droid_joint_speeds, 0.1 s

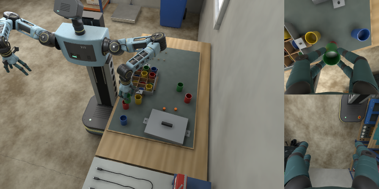R joints 48 111 -28 132 -65 96 120, 296 -370 232, 0 0 -100, 0 100 0, 112, tips 19 -66 131, 19 66 131, -19 66 131, -19 -66 131. L joints 45 108 -41 138 -77 84 13, 303 351 148, 0 0 -100, 93 -38 0, 25, tips 19 20 130, 19 -21 130, -19 -21 130, -19 21 131. Torso joints 691. Base. Camera 1015 576 1135, -60 -11 -80, -18 98 1

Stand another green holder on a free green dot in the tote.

[0.03, 0.04, -0.04, 0.01, 0.01, -0.02, -0.03, 0.00, 0.000, 0.000, 0.000, 0.000, 0.000, 0.000, 0.000, 0.000, 0.000, 0.000, 0.000, 0.000, 0.01, 0.01, 0.01, 0.02, 0.01, 0.00, 0.02, 0.91, 0.000, 0.000, 0.000, 0.000, 0.000, 0.000, 0.000, 0.000, 0.000, 0.000, 0.000, 0.000, 0.000, -0.012, -0.023, 0.09]
